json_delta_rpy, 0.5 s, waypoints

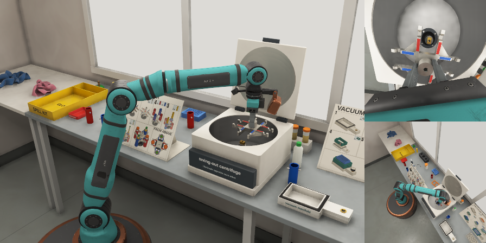R 632 -454 1050, 0 0 -100, 85 53 0, 35. Base. Camera -566 -1323 1773, 60 67 -44, 73 -68 -3

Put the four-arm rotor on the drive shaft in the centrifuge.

{"arm": {"position": {"x": -2.5, "y": 49.8, "z": -51.0}, "rotation": {"roll": -0.3, "pitch": -0.2, "yaw": -0.4}, "grip": 0.23}, "base": {"forward": 0.0, "left": -0.1, "turn_left": 0.0}}
